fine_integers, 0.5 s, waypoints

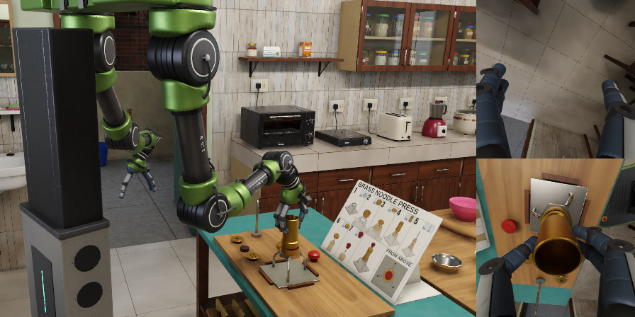R 556 -160 191, 0 0 -100, -99 14 0, 43, tips 0 -30 145, 12 30 147, -12 30 147. L 442 593 138, 0 0 -100, -100 0 0, 126, tips 0 75 145, 12 -74 147, -12 -74 147. Base. Camera -526 -1037 774, 67 70 -25, 73 -69 2
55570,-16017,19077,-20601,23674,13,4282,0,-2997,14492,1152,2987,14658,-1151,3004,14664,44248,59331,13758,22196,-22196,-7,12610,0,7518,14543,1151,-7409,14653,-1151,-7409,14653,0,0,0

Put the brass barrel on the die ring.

55558,-16024,18623,-20594,23676,11,2828,0,-1796,14192,1152,1952,14439,-1151,1905,14364,44235,59335,13755,22194,-22194,-22,12610,0,7519,14542,1152,-7410,14652,-1152,-7410,14652,15,-10,-4
